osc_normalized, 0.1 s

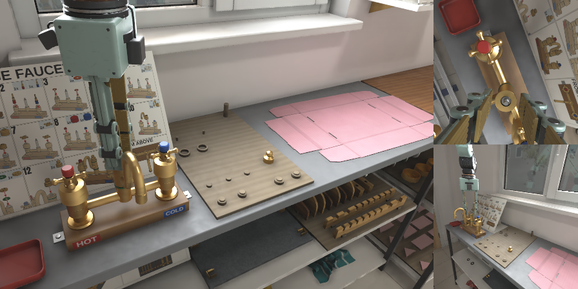R 614 528 955, 0 0 -100, 87 -50 0, 44. Camera 109 617 1303, 71 -42 -56, -48 -87 5

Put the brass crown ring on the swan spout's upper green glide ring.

[0.000, 0.000, 0.000, 0.000, 0.000, 0.000, 0.45]
